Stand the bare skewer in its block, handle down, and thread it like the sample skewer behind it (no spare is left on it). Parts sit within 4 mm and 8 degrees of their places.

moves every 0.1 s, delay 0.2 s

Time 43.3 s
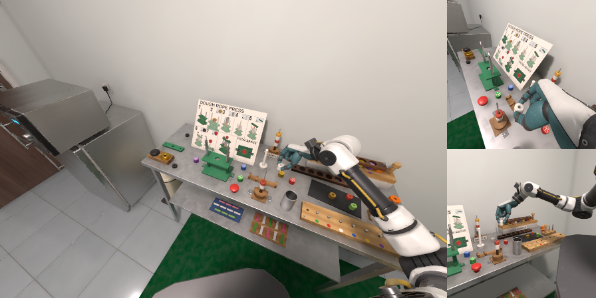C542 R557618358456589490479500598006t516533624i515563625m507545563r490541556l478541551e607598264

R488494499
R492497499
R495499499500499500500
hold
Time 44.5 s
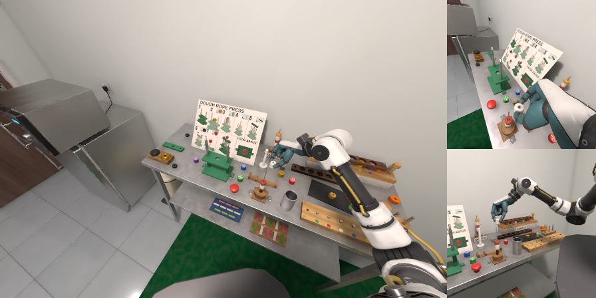C542 R550614357456589488473500596006t515533624i515563625m507545563r490543555l478542551e600605269

R493501497
R488501495
R486502494
R487504495
R490506496
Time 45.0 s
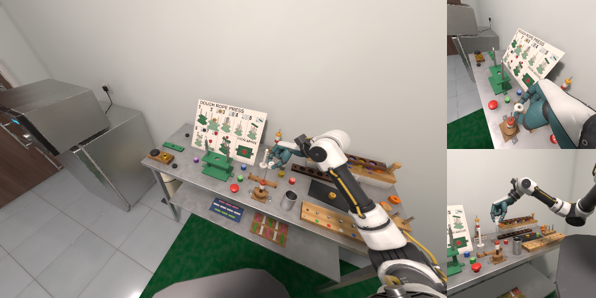C542 R547614356456589488474500596006t515533624i515563625m507545563r490543555l478542551e598607269

R494507498
R498509499
R499512499
R499519499
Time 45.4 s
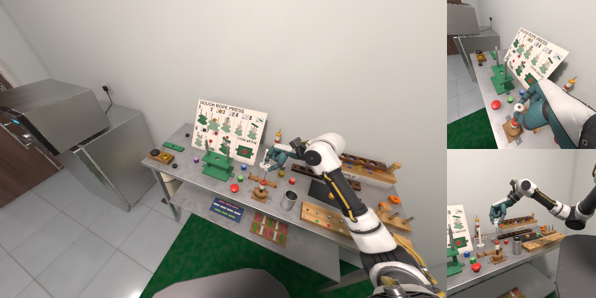C542 R544616355456589488473500596006t515533624i515563625m507545563r490543555l478542550e595610268

R499525500
R498531500
R498533500
R499531500
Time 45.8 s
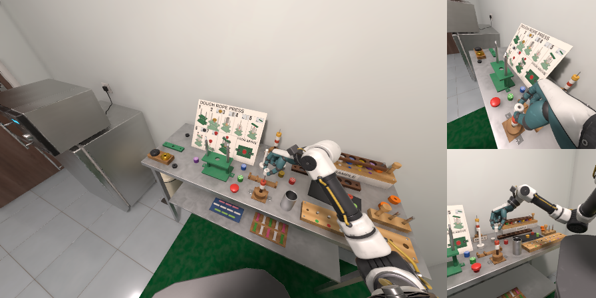C542 R544624355456589488473500596006t515533624i515563625m507545563r490543555l478542550e593613266

R499524500
R499515500
hold
hold
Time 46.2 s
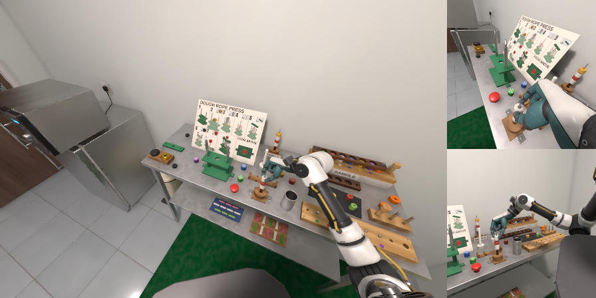C542 R544635355456589488473500596006t515533624i515563625m507545563r490543555l478542550e588618263

hold
R499501499t500503499i500497499
Rt501500500i500499500
Rt500498500i500502500
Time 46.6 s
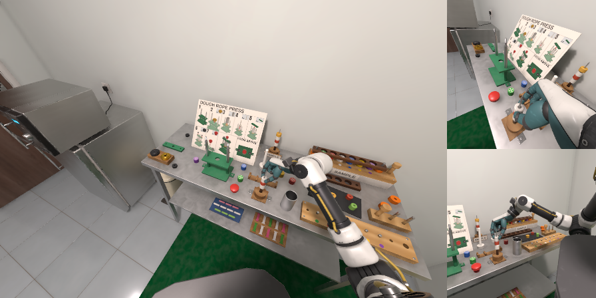C542 R544636355456589488473500596006t515533624i515563625m507545563r490543555l478542550e587619262

R500500500t500496500i500504500
R505496502t499487500i500511500m500500502r500499502l500499501
R512490503t500486500i500513500m500499506r500496503l501498505
R519484505500501500500t500490500i500508501m500498508r500499505l500499504
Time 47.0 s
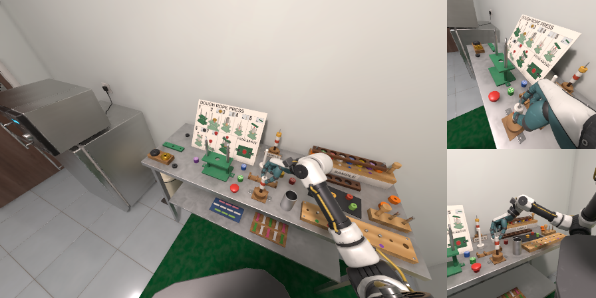C542 R545636355456589488473500596012t516529624i515566625m507545563r490543556l478542551e588619262

R526483506500502500500m500499507r500499504l501498504
R537487507500503500500m500500505r500500506l501499504
R548493508500505500500l501499504
R555500507500506500500
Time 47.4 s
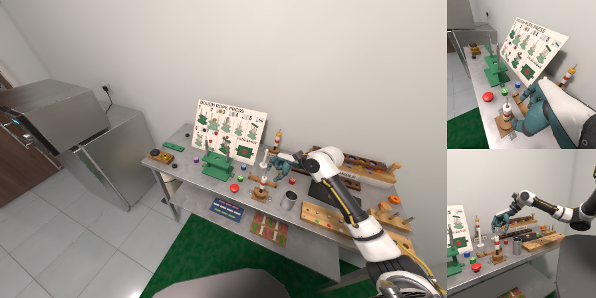C542 R553630357456589489475500597028t515517624i515577626m507543572r490541561l478539556e596611263

R557505504500506500500r500500502
R558509501500506500500
R558511499500506500500
R558512498500506500500
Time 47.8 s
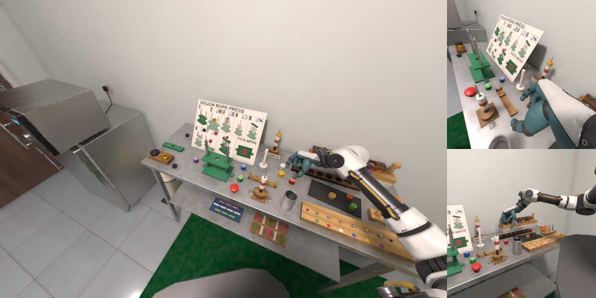C542 R575630360455589492482500598029t515517624i515577626m507544574r490540565l479539559e611594261

R557512496500506499500
R557512494500506499500
R557513492500506499500
R556513490500507500500
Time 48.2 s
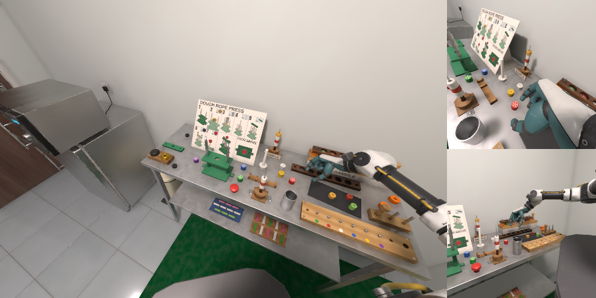C542 R598634359455589495491500600029t515517624i515577626m507544574r490540566l479539559e618580258

R555515488500507500500
R554517486500506500500
R550519486500506499500
R536523488500506500500
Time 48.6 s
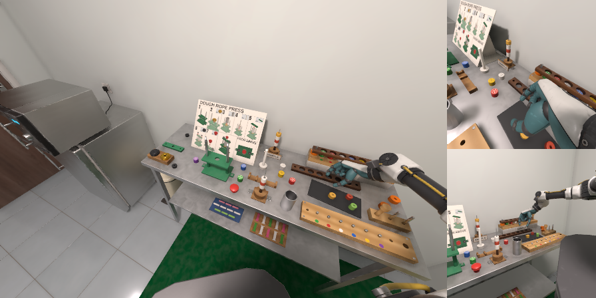C542 R621640356454589500500500600029t515517624i515577626m507544574r490540566l479539559e620576258

R521526490499506499500
R505524494
R497518498500502499500
R494511500
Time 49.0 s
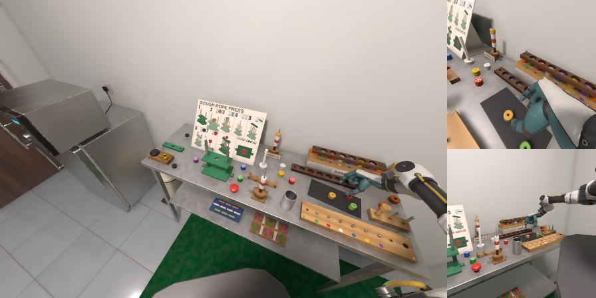C542 R635649352455589503508501600029t515517624i515577626m507544574r490540566l479539559e617582260

R495507500
hold
hold
hold
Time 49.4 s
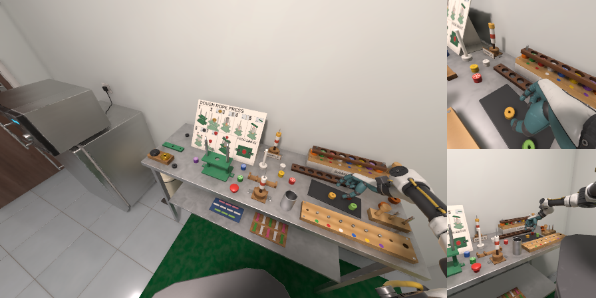C542 R633653352455589504508500600029t515517624i515577626m507544574r490540566l479539559e615586260

R498500499
hold
R496504499t500502500i500497500
R492512500t500507500i500493499m500500499r500500498l500501499
R488519500t500502500i500498500m500500501r500500501l500501500
